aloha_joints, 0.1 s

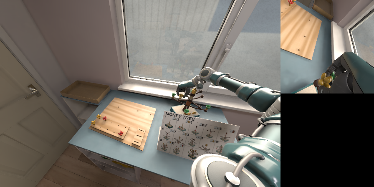R joints 71 97 -79 79 120 -57 -51, 428 -574 1155, -2 -2 -100, 91 40 -3, 13, tips 15 26 124, 15 64 126, 6 45 63, -10 43 56, -22 42 51. Torso joints 885. Base. Head -30 40. Camera 126 -50 1616, 66 -38 -64, -50 -87 0
[1.234, 1.685, -1.373, 1.384, 2.089, -0.991, -0.886, 0.14, 0.015, 0.026, 0.124, 0.015, 0.064, 0.126, 0.006, 0.045, 0.063, -0.010, 0.043, 0.056, -0.022, 0.042, 0.051, 0.885, 0.000, 0.000, 0.000, -0.524, 0.697]

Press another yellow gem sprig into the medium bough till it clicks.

[1.234, 1.685, -1.373, 1.384, 2.088, -0.992, -0.886, 0.17, 0.015, 0.024, 0.124, 0.015, 0.065, 0.126, 0.006, 0.045, 0.063, -0.010, 0.043, 0.056, -0.021, 0.041, 0.051, 0.885, 0.000, 0.000, 0.000, -0.523, 0.697]
